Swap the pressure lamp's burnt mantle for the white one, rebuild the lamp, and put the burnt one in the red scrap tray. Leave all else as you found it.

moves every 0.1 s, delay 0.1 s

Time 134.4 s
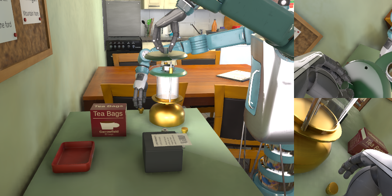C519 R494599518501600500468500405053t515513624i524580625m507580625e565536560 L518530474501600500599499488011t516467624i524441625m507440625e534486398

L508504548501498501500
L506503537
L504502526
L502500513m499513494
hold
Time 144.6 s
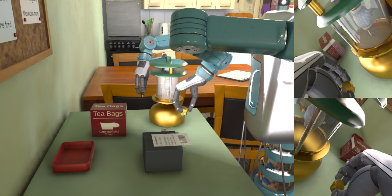C519 R496581518499600500464500407018t515529624i524561625m506561625e567528567 L536581466500600500600500492017t515470624i524438625m506438625e527511406

R508441499499505499500 L496442505500519500500
R508441498499504500500e507468509 L496442505500519500500
R508440498500504500500 L496441505500519500500
R510442498500505499500 L496442506500520500500
R514445497500505499500 L495445507500520500500
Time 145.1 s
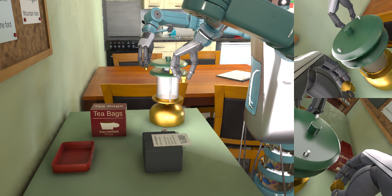C519 R500549517499600500456500410018t515529624i524561625m506561625e570511572 L535551469500600500591500458017t515470624i524438625m506438625e534492390

R524457495500504500500e514475511 L489455514500519500500e509488489
R538473492500504500500e523481520 L481470525500519500500e501494505
R544488491500504500500e525489522 L478484531500517500500e494502515
R538496493500504500500e521493518 L480494528500513500500
R525500495 L486500519500508500500
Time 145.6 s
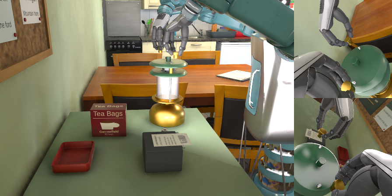C519 R517533513499600500449500414018t515529624i524561625m506561625e579500579 L527533480500600500572500431017t515470624i524438625m506438625e536487388

R511500497 L493501508
hold
R499500500499500499500
hold
hold
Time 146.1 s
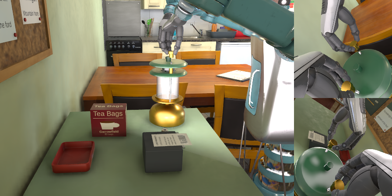C519 R521533513500600500447500415018t515529624i524561625m506561625e583500582 L524533483500600500569500428017t515470624i524438625m506438625e535488392

hold
R499503498 L500503501
R499506497 L500505502
R499508498t502513497 L500507501
R500507499 L500507500
R500506500 L501507500
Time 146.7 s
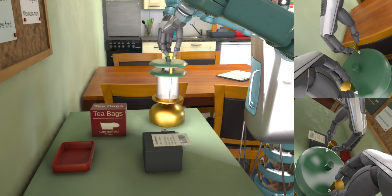C519 R521535512500600500447500415018t515529624i524561625m506561625e582501582 L524535483500600500569500428017t515470624i524438625m506438625e534489392

R500506500 L500506500
R500507500 L500506500
R500506500 L500506500
R500503500 L500504500
R500501500
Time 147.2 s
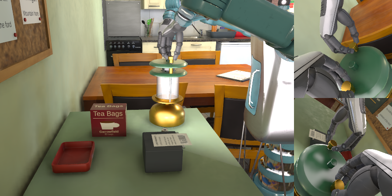C519 R521539512500600500447500415018t515529624i524561625m506561625e582502583 L524539483500600500569500428017t515470624i524438625m506438625e534491392

hold
hold
R501501501501502500500t503515496i498493498m500494497 L500501500500502500500t501485496i499507498
R501501501501505500500 L500501499500506500500t501484495
R501501501500514500500m500493497 L500501499500515500500
R501502501500524500500 L500501499500525500500i498508497
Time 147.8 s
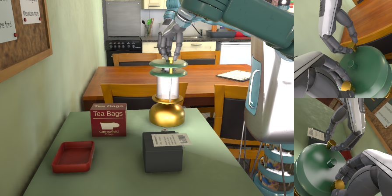C519 R521539512500600500443500418017t515530624i524562625m507562625e583502583 L524539483500600500564500424016t515470624i524438625m506438625e533491391

R501502500500536500500e508479499 L500501499500537500500
R501502500500545499500 L500501499500545500500
R501502500500550500500 L499501500500550500500e489538507
R501502500500553500500 L499501500500554500500e486544522
R501502499500556500500 L499501500500557500500
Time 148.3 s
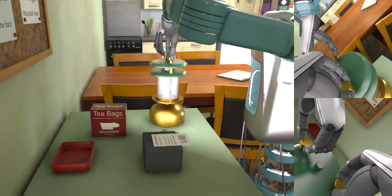C519 R521539512500600500403500478017t515530624i524562625m507562625e585492581 L524539483500600500496500400016t516469624i523438625m506438625e531503389

R501502499501560500500 L499501500500559500500t499486496
R501501499501552500500 L499501500500552500500
R501501499501530501500e487489474 L499501500500530500500
L499501500500510500500
hold
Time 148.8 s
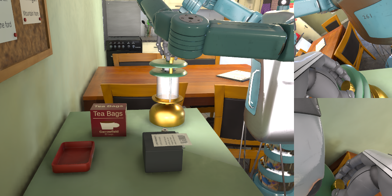C519 R521539512499600500415499553017t515530624i524562625m507562625e576482564 L524539483500600500426500432016t515469624i523438625m506438625e526513406

hold
R500500500500500500500 L500500500
hold
hold
hold
R500500500 L500500500
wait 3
R500501500500498499500t502511497i499493498m499494498 L499500500500498500500t499488497i499507499m500506498
R500502499500494498500t501504499i500497499m500498499 L499501500500495500500t500495499i500503499m500503499
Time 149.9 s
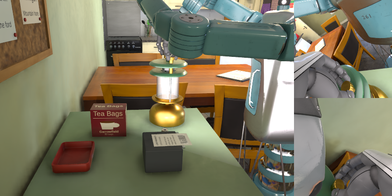C519 R521539512499600500415499553017t515530624i524562626m507562625e575481564 L524539483500600500427500432017t515470624i523438625m506438625e527513407

R501502500500485499500t500499500i500501500m500501500 L499501500500485500500t500501500i500499500m500499500
R501502500499473499500t500499500i500501500 L499501500499473500500t500501500m500499500
R500502500499459499500t500498500i499502500m500502500 L499501500499458500500t500502500i500498500m500498500
R500502500499448499500t500498500i499502500m500502500e521521536 L500501500500448501500t500502500i500498500m500498500e507487463
R501501500499445500500t500497500i500502500m500503500 L501500499501445501500t500503500i499498500m500497500
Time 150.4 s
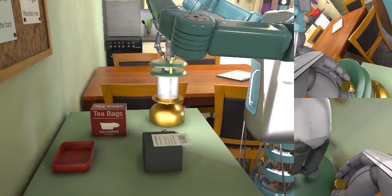C519 R521539512502600500400502508022t515528624i524565626m507565625e580486573 L524539483500600499466499406021t515472624i524435625m506436626e527513398

R501499500499447501500t500498500i500502500 L502499499501447500500i499498500
R499499501499449501500t500499500 L501500500501449500500m500499500
R498500501499450500500 L500500501501450500500e504474505
R498500501499450500500i500501500 L501500501501450500500i501500500m500499500
R499500501499448500500 L501500501501448500500
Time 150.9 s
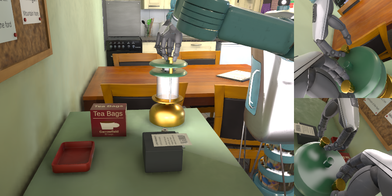C519 R521539512501600500435501424026t515526624i524567626m507567625e584499583 L524539483500600499557499418026t515474624i523433625m506433626e531501390

R499500501500445500500 L500499501501446500500i501500500
R499501500500442500500 L500500501500443500500i500499500m501499500e503475548
R499500499499440500500 L500500501500440500500e508473555
R500500499500438500500 L501500501499438500500e518464557
R500500499500439500500 L501500500499440500500e526462554
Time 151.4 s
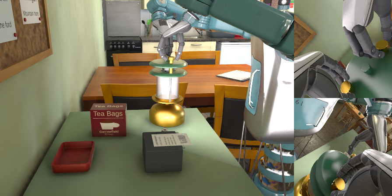C519 R521539512501600499531499405027t515526624i524568626m507567625e570508571 L524539483500600500600500505027t515474624i524432625m506432626e532488410

R500500499500458500500 L500499500500458501500e521474536
R500500500501482500500 L500499500500482501500
hold
hold
hold
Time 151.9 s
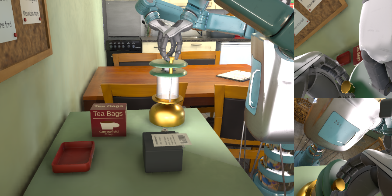C519 R521539512501600499572498431027t515526624i524568626m507567625e561507555 L524539483499600500585501552027t515474624i524432625m507432626e540478426

hold
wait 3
R500499500501501501500t500504500i500494499m500495500 Lt501495500i500505500m500506499
L500500500501501499500
R500499501500502501500t500504500i500494500m500495500 L500500500501502499500t500495500i500505500m500506500
Rt500504500i500501500m500500499 Lt500501500m500501500
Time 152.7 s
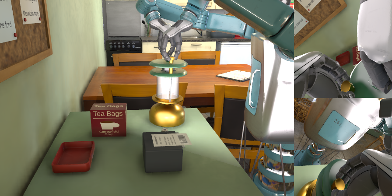C519 R521539512500600500572500430021t515529624i524564625m507564626e561507555 L524539483500600500586500551020t515471624i524436626m507436625e539478425

R500500501500502500500t500504499i499498499m500497498 L500500501500502500500t500494498i500503499m500502499
R500500501500504500500t501509497i499494498m499494497 L501500500500504500500t501488496i499505498m499505497
R500500500500514500500t501513496i499491498m499490497 L501500500500513500500t502484495i499507498m499507497
R500500501500527500500i499491498 L500500500500526500500t501486496
R501500501500542501500t502513496 L500500500500542500500i499508498m500507497
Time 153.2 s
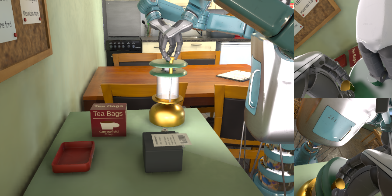C519 R521539512500600501560501420018t515531624i524564625m506563625e563508558 L524539483500600500593500538017t516469624i524437625m506437625e539478423

R501500501500555501500e532498548 L500500500500554500500e491509449
R500500501499561500500 L500500499500560500500
R500500501499561500500 L500500499500561500500t500486496i499507498e493523444
R501500501499557501500e532481527 L500500499501557500500
R501500500499552501500e527473517 L500500499501552500500
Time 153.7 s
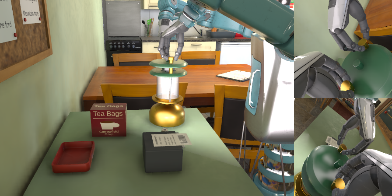C519 R521539512500600502466502406017t515531624i524563625m506563625e578506579 L524539483500600500582500442017t516469624i524437625m506437625e535485398

R501500500499550501500 L499500500500549500500
R501500500499550501500 L499500500500549500500
R501500500499550501500 L499500500500549500500e488542501
R500500500500552500500e493472481 L499500501500552500500e484554516
R500500500500555500500 L499500500500555500500e485548530
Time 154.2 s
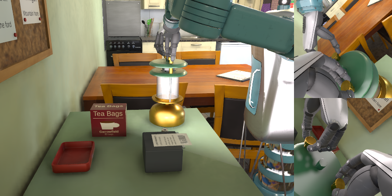C519 R521539512500600500408500461017t515531624i524563625m506563625e585493582 L524539483500600500515500401017t516469624i524437625m506437625e532500388

R500500499500558501500 L499500500500558500500
R500500500500558501500e476476454 L499500501500558500500
R500499500501541500500 L500500501500542500500
R500499500501518500500 L500500500500519500500
hold
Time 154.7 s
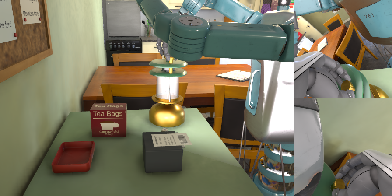C519 R521539512500600500415500553017t515531624i524563625m506562625e577480564 L524539483501600501427501432017t516469624i524437625m506437625e526515406

hold
R500500500501498500500t502511497i498493498m500494498 L501499500498498501500t499489497i499506498m500506498
R500499500501494500500t501505499i499497499m500498499 L501499501498494501500t499495499i499503499m500502499
R500499500500485499500t500499500i500501500m500501500 L500499501499484500500t500501500i500499500m500499500
R500499500500473499500 L500499500500473500500
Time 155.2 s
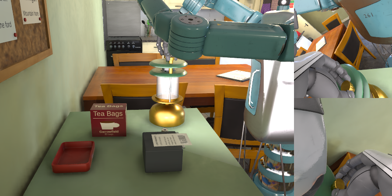C519 R521539512500600501413499549018t515530624i524563625m506563625e576480564 L524539483500600499430499428018t515470624i524437625m506437625e526514406

R500500500500459499500t500499500i500502500m500502500 L500499500500459501500t501501500i500498500m500498500e505490465
R501500501499448500500t500498500i500502500m500502500 L501500500500448501500t501501500i500498500m500498500
R501500501499446500500t500498500i500503500m500503500e520523533 L501500499500446500500t501502500i500497500m500498500
R500500501499448500500 L501500500501449500500i500498500
R499500501500450500500t500500499 L501499500501451500500
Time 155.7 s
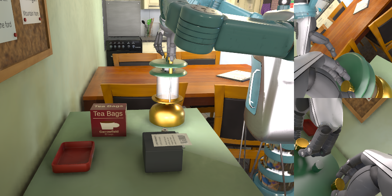C519 R521539512500600501405501470025t515527624i524567626m506566626e584489579 L524539483500600498505498400024t516472624i524434626m506434625e529509391

R499500501500451500500t500499500i500501500m500501500 L501499500501451500500t500501500i500499500
R499501501500451499500 L501500501501450500500t499501500m500499500
R499501501500448499500t500499501 L500500501500448501500
R499501500500445499500m501501500 L500500501500446501500e501474539
R499500500500442500500 L500500501500443500500
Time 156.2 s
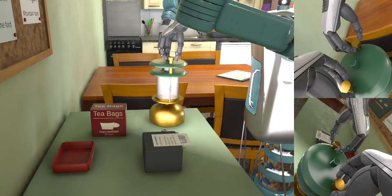C519 R521539513500600501466501406027t515526624i524568626m506567626e581502582 L524539483500600499582499443026t515474624i524432626m506433625e531497395

R500500500500440500500 L500500501500440500500e508473554
R500501499500439499500 L501500501500438501500e520460557
R499500499501439499500 L501500500499439501500e528457555
R500499499501456500500 L500499500499456501500e523472540
R500499499501480500500 L500499500500480501500
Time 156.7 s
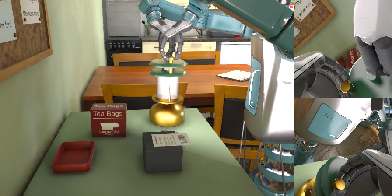C519 R521539512500600499566499424027t515526624i524568626m507568626e564507560 L524539483500600499590500544026t515474624i524432626m506432625e537480422

Li499500500
hold
Rt500501500i500498500m500498500 Lt500499500i500502500m500501500
Rt500505500i500494500m500494500 L500500500t500495500i500506500m500504500
R500501501501501500500 L499500500501501499500
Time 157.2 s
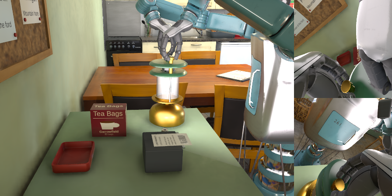C519 R521539512500600500572500431026t515527624i524567626m507567626e561506555 L524539483499600499586501552025t515473624i524433626m506433625e540477426

R500501501501502500500t500505500i500494500m500494500 L499500500501502499500i500506500m500504500
Rt500501499i499498499m500498499 Lt500499500i500502499m500501500
R500501501500502501500t501506498i499496498m499496498 L500501501500502500500t500493498i499504498m500502499
R500501501500502501500t502512496i498493497m499493496 L500501501500502500500t501487496i499506498m500505498
R500500501500510500500t502515496i499492498m499492497 L500500500500508500500t501484495i499508498m500506497
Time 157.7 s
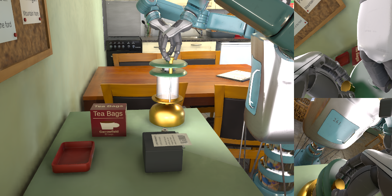C519 R521539512499600501570501429019t515530624i524563625m506564625e562506556 L524539483500600500587500549019t515470624i524437625m506436625e540478425

R500500501500523500500m500492497 L500500500500518500500t501486496i499508498
R500500501500539501500 L500500500500532500500t501486496i498509498m500507498e495500472
R500500501500552501500e531498547 L500500500500544500500t501489497i499507498m500505499
R500500501500560501500 L500500499501551499500t501490497i499506498m500504499
R501501501499562501500 L500500499501553499500t501488497m499505498
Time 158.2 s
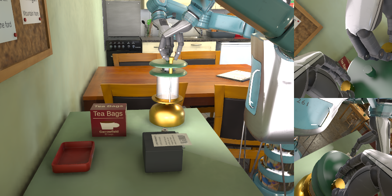C519 R521539512499600502515502401017t515531624i525563625m507564625e569507570 L524539483500600500600500499017t516469624i524438626m507437625e538478414

R501500501499559501500e535483530 L500500499500551500500t501486496i498507498m499506498e494520454
R501500501499553501500 L500500500500546500500t500485496i498508498
R501500500499550501500e522471509 L500500500500544500500
R501501500499550501500 L499500500500543500500i499509497
R501501500499550501500 L499500500501543500500
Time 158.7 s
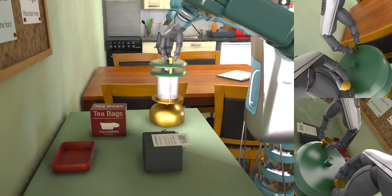C519 R521539512500600502425501434017t515531624i525563626m507564625e585497583 L524539483500600500563500422017t516469624i524437626m506437625e534489392

R500501500500551501500 L499500500501544500500
R500501500500554501500 L499500500500547500500e490533503
R500500500500557501500 L499500500500550500500
R500500500500559501500e477473453 L499500500500552500500
R500500500501548501500 L499500500500553501500
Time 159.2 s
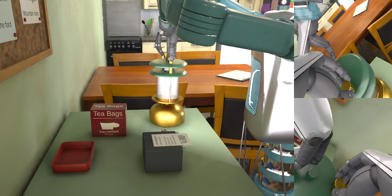C519 R521539512500600500403500525017t515531624i525563626m507563625e581483573 L524539483501600500484500401017t516469624i524437625m506437625e530504390

R500500500501525501500 L499500501500554501500
L500500501500543500500
L500500501500522500500
hold
L501500500499501501500t498486495m501506497
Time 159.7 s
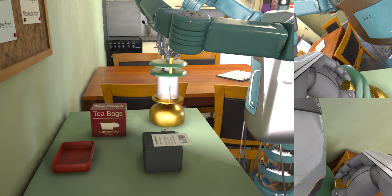C519 R521539512500600501416499555017t515531624i525563625m507563625e576478562 L523539483501600501426502433017t516469624i524437625m506437625e527511406

Lt498491497i499506498m501504498
R500500501500499500500t500507498i499496499m500496499 L500500501499499500500t499495498i499503499m500502499
R500500501499497500500t499500500i500500501m500500501 L500500501499497501500t501499500i500499500m499500500
R500500501499490500500t500499500i500501500m500501500 L500500501499490501500t501500500m499499500e501494491
R500500501499479500500t500499500i500502500m500502500 L500500500499479501500t501501500i500498500m500498500
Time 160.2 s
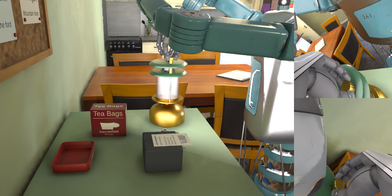C519 R521539512500600500414500552019t515530624i525564626m507564626e577479563 L524539483500600500428500431019t516471624i524436625m506436625e527511406

R500501500499465500500t500498500i500502499m500503499 L500500500499466501500t501501500i500498500m500498500
R501501500500452499500t500498500i500503500m500503500e520519537 L500500500500453501500t501502500i500497500m500497500
R501500501500446500500t500497500i500503500m500503500 L501500500501446501500t500502500i500497500e511477464
R500499501499447500500t500498500i500502500 L501500499501447500500t500502500e513468472
R499500501499450500500m500501500 L501499499501450500500
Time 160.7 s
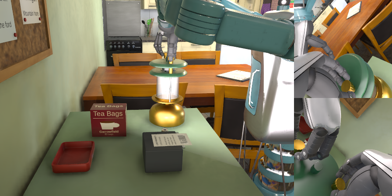C519 R522539512500600501402501479026t515527624i525567626m507568626e584486578 L524539483499600498495498400025t516473624i525433625m506433625e530504392

R499500501499451500500i499501500 L501500500501451500500t499501500
R499500501499451500500i499500500 L500500501501451500500m501500500
R499500501500449500500 L501500501501450501500i499500500
R499500500500447500500 L500500501501447501500e505472532
R499500500500444500500 L500500501501444501500
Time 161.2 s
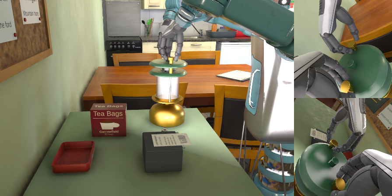C519 R521539513501600501456501410027t515526624i524568626m507568625e583500583 L524539483499600499575499434027t516474624i524432625m506432625e534489392

R499500500500441500500 L500499501500441500500e508475553
R499500500500439500500 L500499501500439500500e512477558
R499500499500438500500 L500500500500438501500e516481558
R499500499500446500500 L501500500500445501500
R500501499501468500500 L501500501499468501500
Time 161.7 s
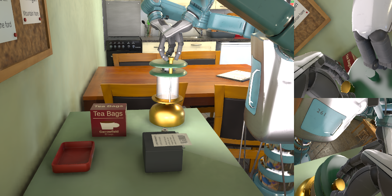C519 R521539512500600499558499418027t515526624i524568626m507568625e566507564 L524539483499600500594501534027t516474624i524432625m507432625e539476419

L501500501499489500500
L501500500
hold
Rt500504500i500495500m500496500 Lt500496500i500504500m500504500
R499500500t500505500i500494500m500494500 L500501500501501499500t500495500i500505500m500505500
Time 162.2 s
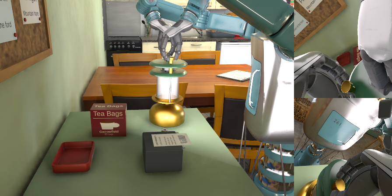C519 R521539512500600500571500430027t515526624i524568626m507568625e562507556 L524539483499600499586501551027t516474624i524432625m507432625e541476426

R500499500501501501500i500494500 L500501500501502499500i500505500m500505500
R500499500501502501500t500504500i500499499m500500499 L500500499501502499500t499496500i500505500m499500500
R499500500501502500500t500503499i499497499m500497499 Lt500496499i500502499m500502499
Rt500509497i499494498m499494497 L500500500500502500500t500490497i499504498m500504498
R500500500500505500500t501514496i498490498m499490497 L500501500500506500500t500489497i499504498m500505498
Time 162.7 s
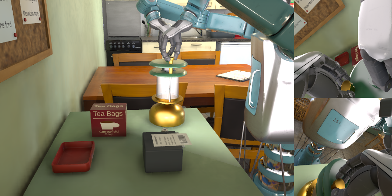C519 R521539512500600501570501429020t516530624i524564626m507565626e562506556 L524539483500600500587500549019t516470625i524436626m506436625e540476425

R500500500500517500500t501514495i499490497 L500500500500516500500t500489497i499506499m500506498
R500499501500531501500e516501531 L500500500500530500500
R500500501500546501500t502514496 L500500499500545500500t500490497e493503459
R500500501500556501500e535495548 L500500499501556500500i499506498
R500499501499561501500 L500500499501560500500t500488496m500506498
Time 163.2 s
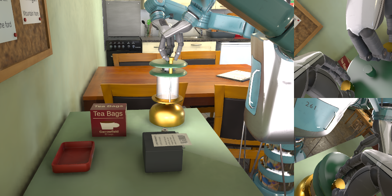C519 R521539512500600502525502403017t515531624i525562625m506563625e568507567 L524539483500600500600500498017t516469624i524436626m507437625e538477414

R500499501499561501500 L500500499500560500500t501486496i499507498m499507498
R500500500499556501500e532477523 L500500500500556500500t501485495i499508497m499508497e495526456
R500500500499552501500 L500500500500551499500
R501499500499550501500 L499500499501549499500
R501500501499549501500e510470495 L499500500501549499500t500486496i499508498e491535489
